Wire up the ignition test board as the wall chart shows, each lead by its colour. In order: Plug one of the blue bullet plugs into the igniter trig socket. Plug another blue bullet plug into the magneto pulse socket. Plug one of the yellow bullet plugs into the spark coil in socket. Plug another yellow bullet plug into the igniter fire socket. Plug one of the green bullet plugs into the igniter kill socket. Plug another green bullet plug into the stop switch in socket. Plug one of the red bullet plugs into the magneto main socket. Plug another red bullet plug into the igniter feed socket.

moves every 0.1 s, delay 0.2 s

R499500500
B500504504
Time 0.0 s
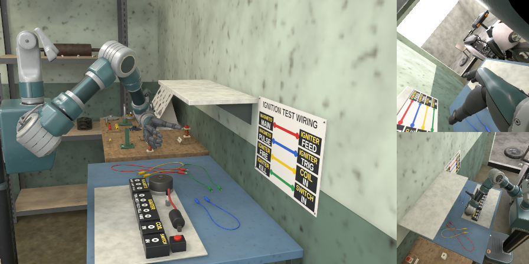C514 R473576562585513450448511415096t515488623i521606624m504606625r487607622l472604602e431513554

B500516513
R498499502 B499531525
B499544535
B498553542
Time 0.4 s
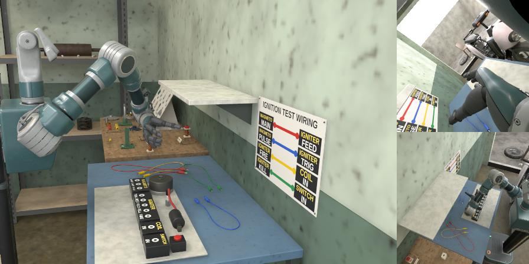C514 R471577571587513453451511413096t515488623i521606624m504606625r487607622l472604602e428513563

B498555543
B498552541
B498543535
B499531525
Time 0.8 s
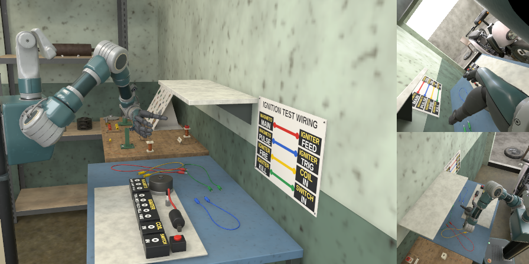C514 R455576608592513464463511408096t515488623i521606624m504606625r487607622l472604602e415513593

B499515513
hold
hold
hold
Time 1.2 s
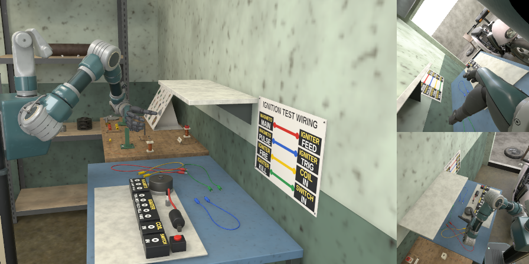C514 R447576621594513469467511406096t515488623i521606624m504606625r487607622l472604602e409513604

hold
hold
hold
hold
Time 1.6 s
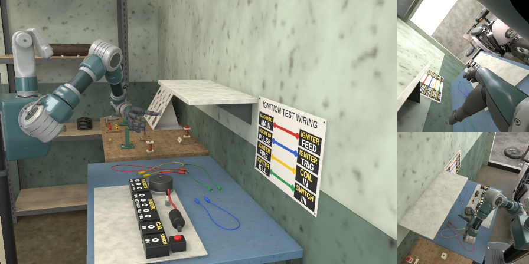C514 R449576619594513469467511406096t515488623i521606624m504606625r487607622l472604602e409513603

hold
hold
R499498500
R499493500e501495501
R498486500e501487501
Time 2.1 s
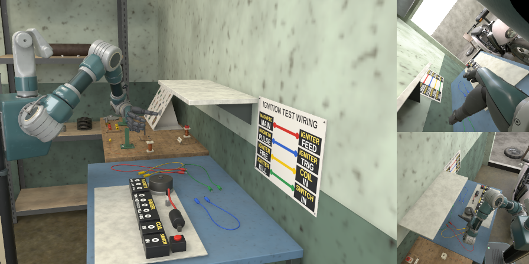C514 R448576619594513469467511406096t515488623i521606624m504606625r487607622l472604602e409513603

R498481500e501481501
R498477500e500479500
R499473500e499477498
R499475500e500479499
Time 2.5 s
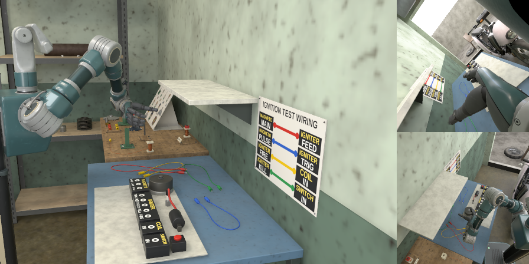C514 R448570619594513469467511406096t515488623i521606624m504606625r487607622l472604602e409505603

R499478500e501480500
R499480500e501481501
R498479500e501480501
R498479500e501480501
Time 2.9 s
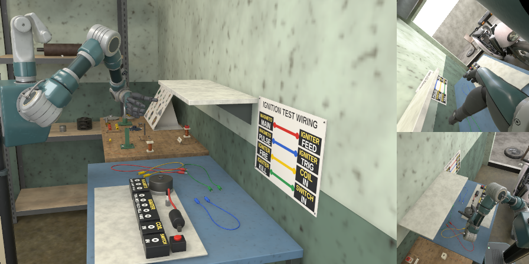C514 R448559619594513469467511406096t515488623i521606624m504606625r487607622l472604602e409496603

R498479500e501480501
R499478500e500480501
R499478500e500480501
R499479500e501480501
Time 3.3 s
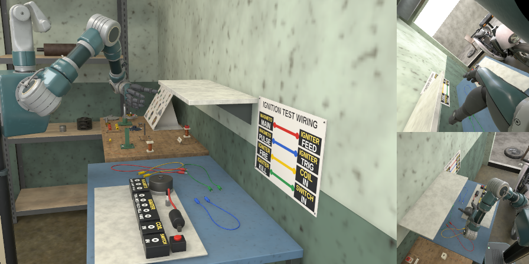C514 R448550619594513469467511406096t515488623i521606624m504606625r487607622l472604602e409487603

R498478500e501480501
R498478500e501480501
R498481500e501481502
R499487500e502485504
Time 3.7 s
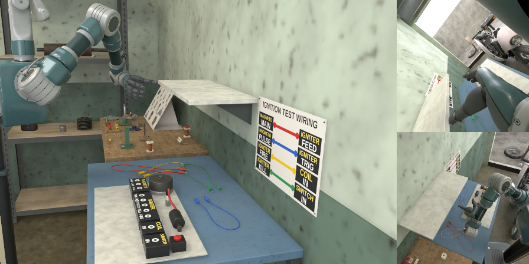C514 R448541619594513469467511406096t515488623i521606624m504606625r487607622l472604602e409477603

R499493500
hold
hold
hold
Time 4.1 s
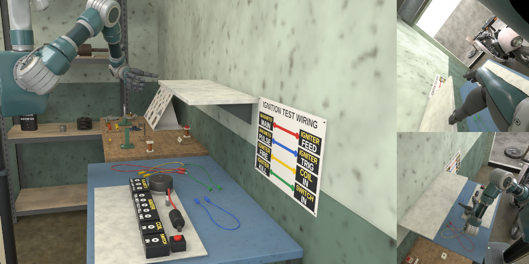C514 R449536619594513469467511406096t515488623i521606624m504606625r487607622l472604602e409473603

R498499500
hold
Rm500497500
Ri498500500m500480498r500487501l500497502
Ri496500500m501453483r500460494l502476507
Ri495500500m502445459r502440468l506444494
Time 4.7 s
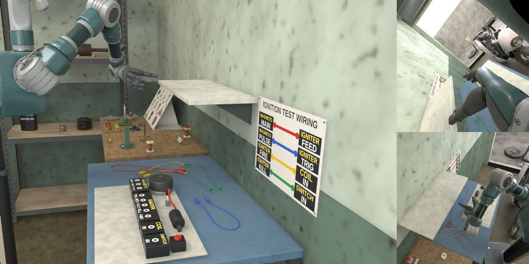C514 R448536619594513469467511406096t515488623i521606624m504604625r487606622l472604602e409473603

Rm502462455r503450451l507440465
Ri498500500m501486468r503477455l504464454
Rl501492468
Rl500501486
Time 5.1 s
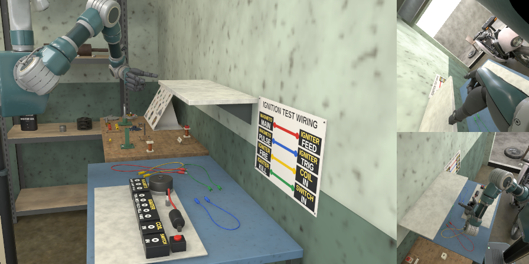C514 R448536619594513469467511406072t515488623i516604624m506545582r490541582l478540583e409473603

Rr500500497l501501494
R498500500
R498503501501499500500
R497508504503498500500e508506500
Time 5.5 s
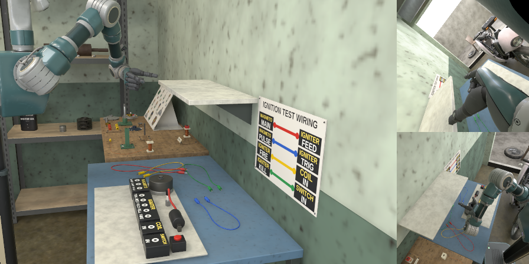C514 R448536619594513469467511406072t515488623i515606624m506544574r490540567l479539560e409473603

R496513506505497500500e513510500
R495519507507496500500e516514499
R493523508509496499500e520518498
R491527510512496500500e523522498
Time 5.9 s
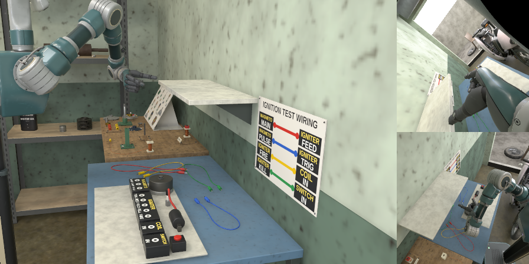C514 R448541621595515473470516406072t515488623i515606624m506544574r490540566l479539559e413477603

R489530511515496500500e525525496
R486532512518497500500e527530495
R484534512521498501500e529535492
R483534512524501501500e530540490
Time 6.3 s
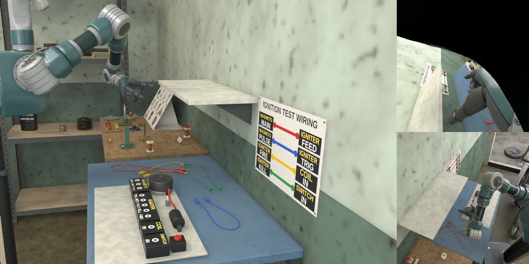C514 R444553626596520481475534409072t515488623i515606624m506544574r490540566l479539559e424487602

R482534511527505501500e529544488
R482533510529509502500e527546485
R482531509531513502500e525550482
R483528507532518502500e522553479
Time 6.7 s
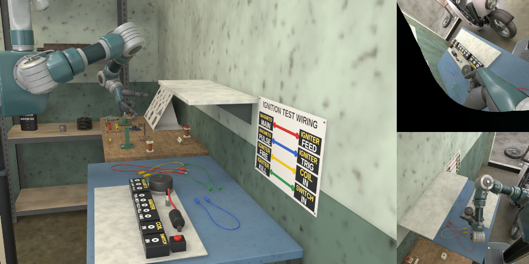C514 R436569631595529486470563429072t515488623i515606624m506544574r490540566l479539559e436506598

R486526505532523502500e519555475
R490524503532528502500
R494522500531533502500
R498520497529537502500e507564463
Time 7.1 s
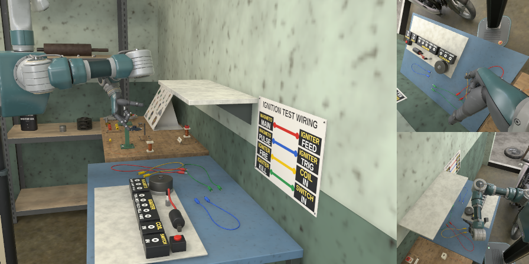C514 R430581633587543476452584477072t515488623i515606624m506544574r490540566l479539559e445527588

R503520494527540502500e502578458
R510521488524543501500e496563457
R514518486522545500500e493546458
R516518482519546499500e490541457
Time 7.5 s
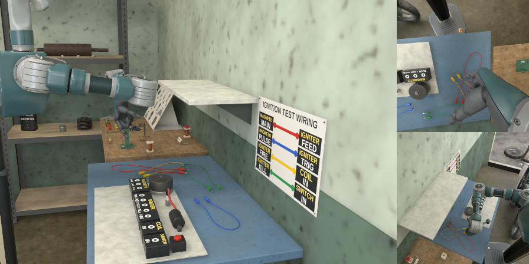C514 R429590631567560456450580533072t515488623i515606624m506544574r490540566l479539559e448546576

R520517479516545498500e488535457
R522515476514544497500e486530458
R524514473513543496500e484526459
R524513470511541495500e483521460
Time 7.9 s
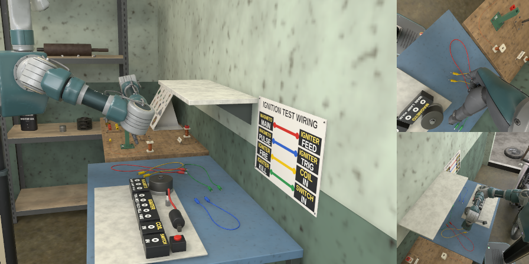C514 R437599622527577442496561579072t515488623i515606624m506544574r490540566l479539559e443567553

R523511469509538495500e484516463
R522509469507534494500e485511467
R520507470506530494500e486507471
R518505472505527494500e487505474
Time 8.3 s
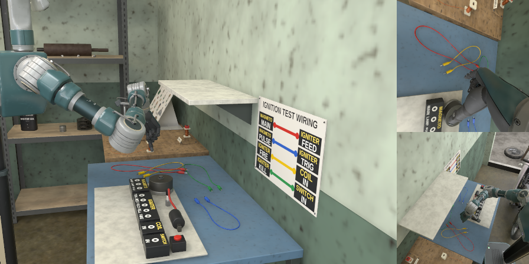C514 R446604611500585447542549577072t515488623i515606624m506544574r490540566l479539559e439573540

R516503475504523494500e488504478
R513502479502518494500e491502482
R509501483502514495500e493501486
R506500488501510497500e494501490
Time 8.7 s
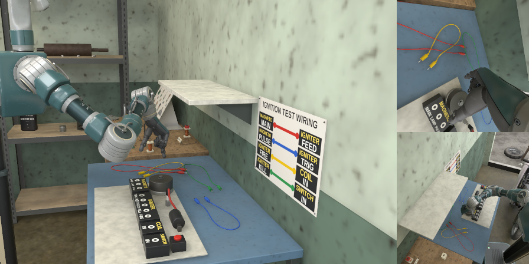C514 R456607599487590458576537554072t515488623i515606624m506544574r490540566l479539559e433576527

R504499493501506498500
R501500497
hold
hold
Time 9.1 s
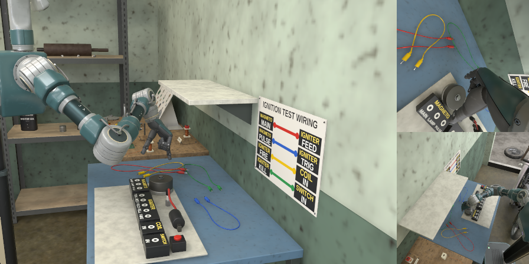C514 R459607594485591462584532544072t515488623i515606624m506544574r490540566l479539559e431577524

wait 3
R497498501
hold
hold
R499500500
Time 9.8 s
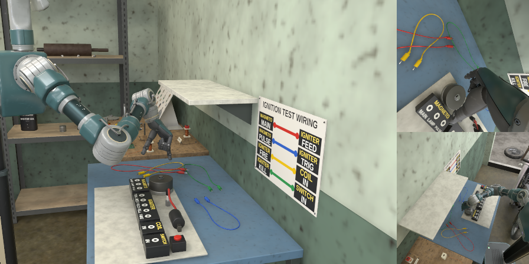C514 R459607594485591462583532545072t515488623i515606624m506544574r490540566l479539559e431577524

hold
R500500498501501500500t500504501i500496501
R504501495504502501500t500510502i500491502
R509503490507504502500t500511501i500489501
R516504483511506503500t500511500i500487496
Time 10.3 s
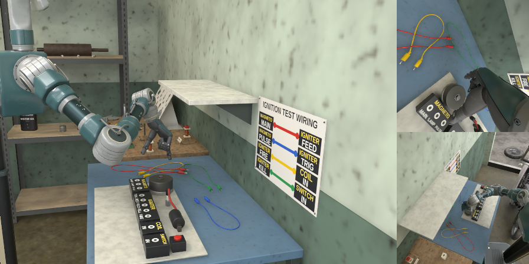C514 R459607594485591462584532544070t515489623i515604624m506544574r490540566l479539559e431576523

R523506477514507503500t500510495i500489492
R528507471515509502500t500511489i500488485
R530509468515510500500t501512483i501489486
R532511467515511499500t500509486i501490491
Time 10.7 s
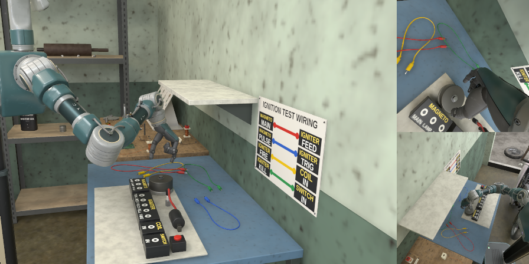C514 R466610588478595477585530542047t515504624i516587621m506544574r490540566l479539559e427574513

R533514466515512498500t500511492i501490497
R533518466515512497500t501510498i501489500
R531523467514512495500t502512500i501495500
R528528469513512494500t501508500i501495500
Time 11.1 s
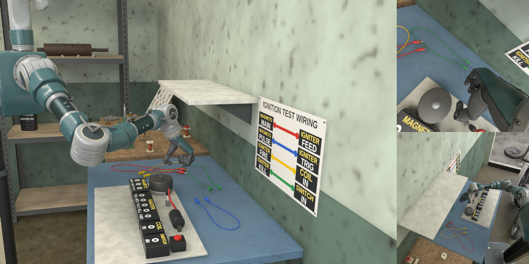C514 R482616574476597506592521533023t516520607i517571608m506544574r490540566l479539559e418569498

R524531472512512493500t500505500i500496500
R519532478511511493500t499499499i500497499
R512530484509509493500t500503497i502489495m501500498r500501498l500500499
R505524492507507494500t500499500i500499500m501500500r500501500l500500501
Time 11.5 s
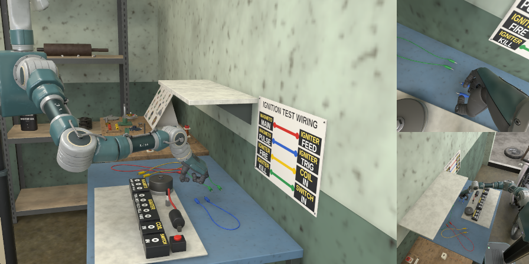C514 R496628563486595529598509519010t517530607i518565608m506544574r490540566l479539559e410575496

R501516497504505496500t501503499i501497499r500500499l500499500
R499507500502502498500t500500501i499504502m500500501r500500501l500500501
Ri499503501
hold
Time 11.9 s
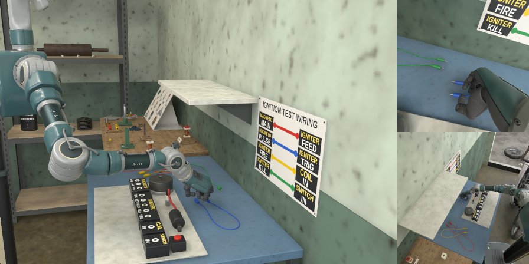C514 R499636560495592538599501511006t517531605i519560606m507544574r490540566l479539560e406580498

hold
hold
R498507501
R497513502499499499500
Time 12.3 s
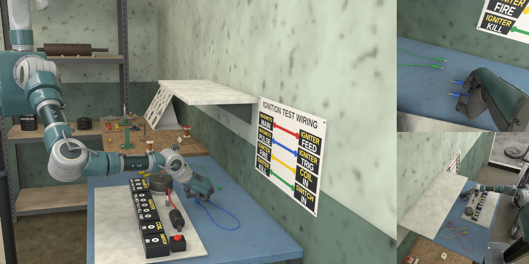C514 R499637560495592539599501511008t517531606i518564608m507544574r490540566l479539560e406580498

R497513502
R498509501
R499506501
R499503501
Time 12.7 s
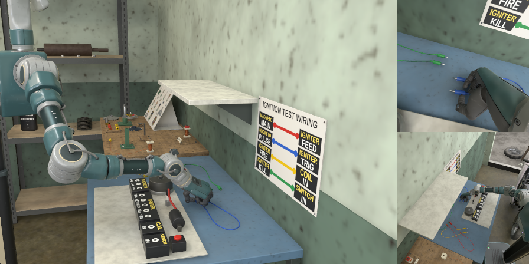C514 R499642560495592538599500512008t517531606i518564608m507544574r490540566l479539560e405582500

hold
R498500500t500502500i500497500
Rt500505500i500495500
hold
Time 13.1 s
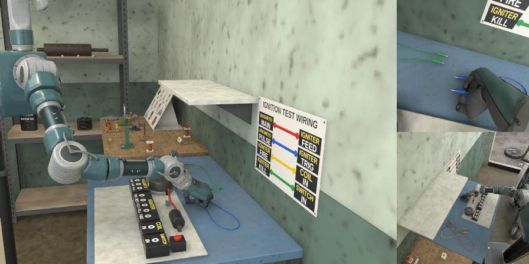C514 R499643560495592538599500512008t517531606i518563608m507544574r490540566l479539560e405583500

Ri500495500
Rt500497500i500499500
Rt501501498i501496498m500500499r500500499l500500499
Rt501507496i502493495m500500497r500500497l500500497
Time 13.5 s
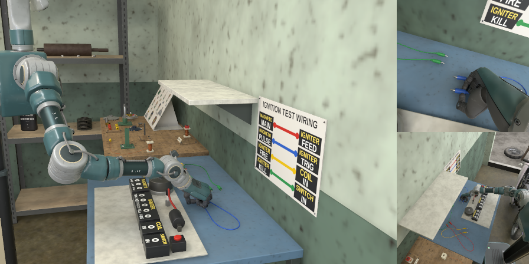C514 R499643560495592538599500512002t517534606i518559608m507544574r490540566l479539560e405583500

Rt501511495i502491495l501500497
Rt500508497i501494497m500500497r500500497
Rt500505498i500496499m500500497r500500497l501501497
Rt500504499i500497500m500500497
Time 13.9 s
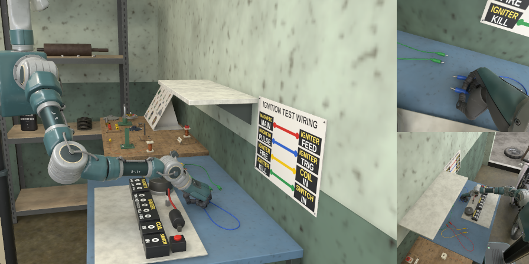C514 R498643560495592538599501512000t518535605i519557606m507544571r490540563l479539557e405583500

Rm500500497r500500497l500500498
R499500501m500500497r500500497l500500498
R499499501t500505498i501495498m500500497l500500498
R499491501499499499500t500507497i501493497m500500497r499501497l500501498
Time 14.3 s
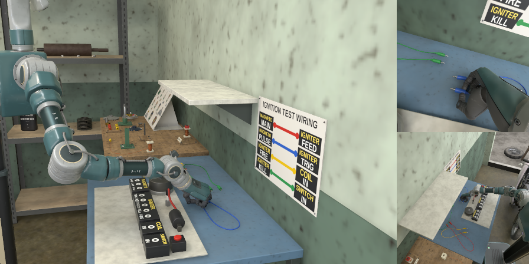C514 R499643560495592538599500512001t518535606i519557607m507544567r491540560l479540554e405583500

R498481500497498498500t500506497i501494497l500501498
R496471500494495495500t501508496i501493497m500501498
R494466500491493492500r500501499l500501499
R492466500489491491500
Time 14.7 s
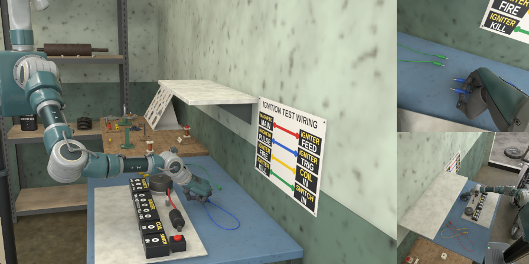C514 R498636560497594534599497515001t518535606i519557607m507544564r490541557l479541552e405580497

R490469499488491490500
R487473498487491489500r500502499
R485477497487491489500
R484481497487491489500
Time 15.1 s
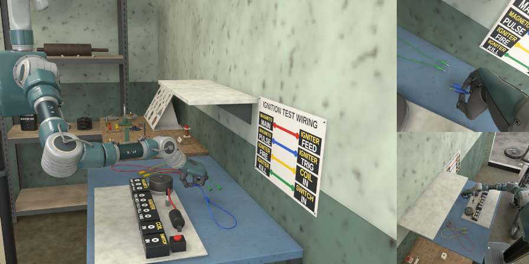C514 R495623559509598518594486530001t518535606i519557608m507545563r490542556l478542551e403573490

R483484497487491490500
R482487496487491490500
R481489496487491489500
R479492497487492489500
